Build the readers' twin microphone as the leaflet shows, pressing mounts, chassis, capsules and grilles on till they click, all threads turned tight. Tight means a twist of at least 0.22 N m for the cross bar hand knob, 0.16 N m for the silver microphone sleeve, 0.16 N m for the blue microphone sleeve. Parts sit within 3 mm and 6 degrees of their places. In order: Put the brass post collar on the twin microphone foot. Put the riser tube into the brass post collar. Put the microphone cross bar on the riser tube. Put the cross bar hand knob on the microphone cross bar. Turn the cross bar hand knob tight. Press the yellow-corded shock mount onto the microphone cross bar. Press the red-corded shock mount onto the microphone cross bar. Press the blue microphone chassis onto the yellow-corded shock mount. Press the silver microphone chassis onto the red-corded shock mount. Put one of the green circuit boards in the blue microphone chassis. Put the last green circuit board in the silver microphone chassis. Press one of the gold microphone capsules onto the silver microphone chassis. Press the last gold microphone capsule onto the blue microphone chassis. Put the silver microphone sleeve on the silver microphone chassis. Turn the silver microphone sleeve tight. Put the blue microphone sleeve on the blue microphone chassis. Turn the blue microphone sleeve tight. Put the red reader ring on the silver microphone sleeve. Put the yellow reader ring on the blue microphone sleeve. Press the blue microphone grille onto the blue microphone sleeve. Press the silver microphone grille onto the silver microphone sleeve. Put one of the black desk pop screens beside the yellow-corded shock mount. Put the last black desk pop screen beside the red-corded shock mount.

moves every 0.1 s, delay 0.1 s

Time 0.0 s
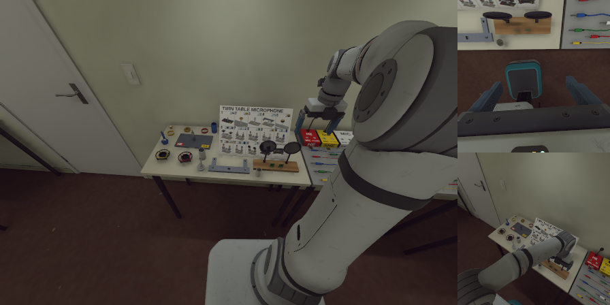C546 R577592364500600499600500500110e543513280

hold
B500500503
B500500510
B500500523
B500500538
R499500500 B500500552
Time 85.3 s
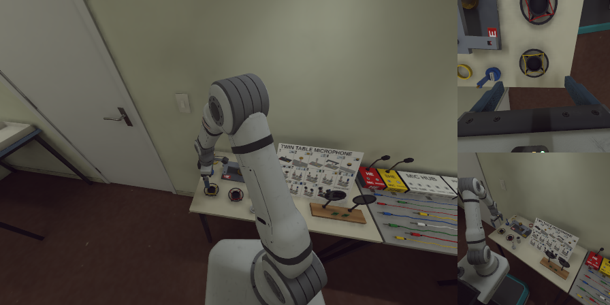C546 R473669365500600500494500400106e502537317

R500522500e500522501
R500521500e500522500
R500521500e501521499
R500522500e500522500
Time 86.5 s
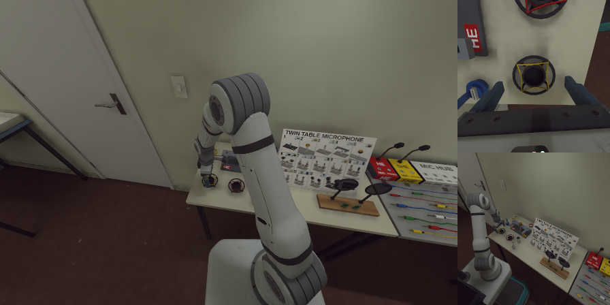C546 R473667365500600500494500400106e503535317

hold
R500509499
R501518499
R501524500
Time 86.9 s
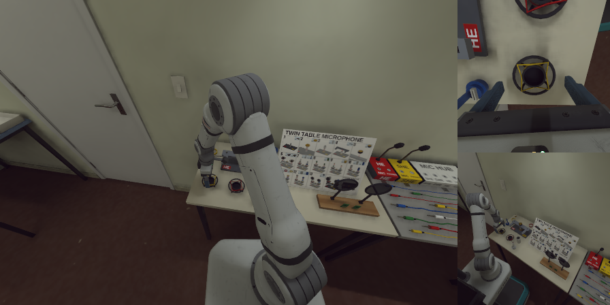C546 R473670365500600500494500400106e502537319

R500522500
R500514500
hold
hold
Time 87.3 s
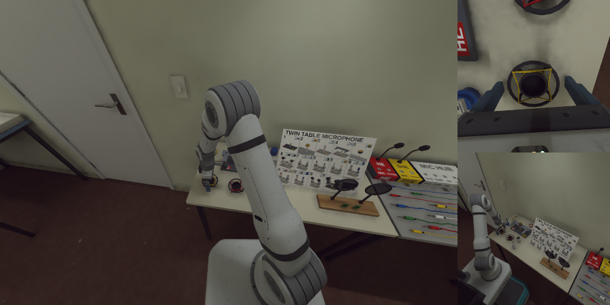C546 R473677365500600500494500400106e500540322

R500499499500500500471
R500500500
R500500500
hold
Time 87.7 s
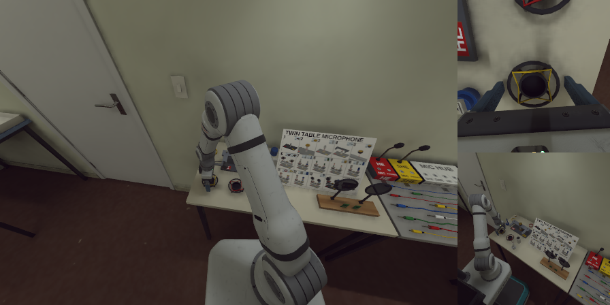C546 R473677365500600500494500400095e500540322

hold
hold
hold
hold
R502492499500496500500
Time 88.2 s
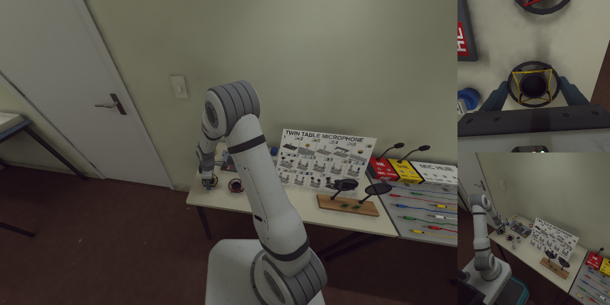C546 R473677365500600500494500400086e500540322

R506484499500492500500
R514475498500487500500
R523471498500483500500
R529469499500481500500
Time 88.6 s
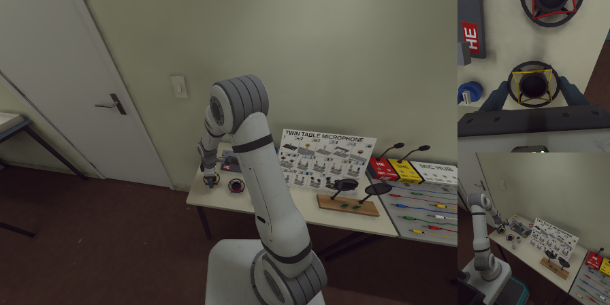C546 R478668365500600500511500401086e505534317

R533469500500480500500
R535470502500480499500
R537472505500480499500
R537476508500480499500
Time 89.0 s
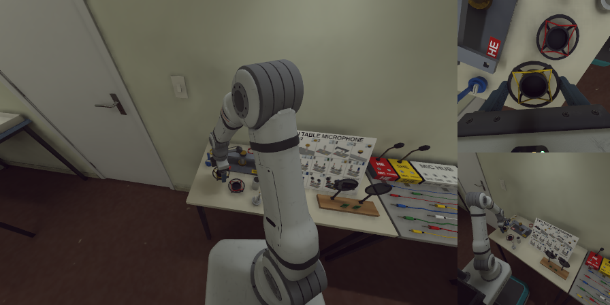C546 R492656366500600500539500408086e516526310

R537480510500480500500
R536483512500480500500
R536485513500480499500
R536488516500480499500
